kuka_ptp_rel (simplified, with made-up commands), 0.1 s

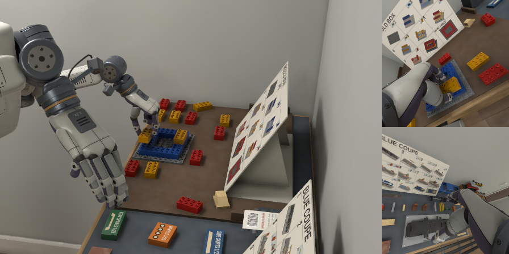R joints 106 26 -86 90 -109 85 -116, 621 -65 1223, 0 0 -100, 100 0 0, 96, tips 15 -12 123, 21 106 124, 4 106 125, -13 107 122, -28 104 102. L joints -50 12 66 136 54 -72 -3, 181 516 941, 0 0 -100, -89 -46 0, 15, tips 16 -27 124, 17 -67 125, 6 -45 62, -10 -43 56, -22 -42 51. Torso joints 764. Base. Camera 1239 -588 1742, -56 70 -45, 77 63 2

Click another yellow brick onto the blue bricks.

L: PTP_REL {A1 0.27, A2 -0.75, A3 -0.75, A4 0.29, A5 -1.52, A6 0.50, A7 0.19}
L: GRIP(0.0)
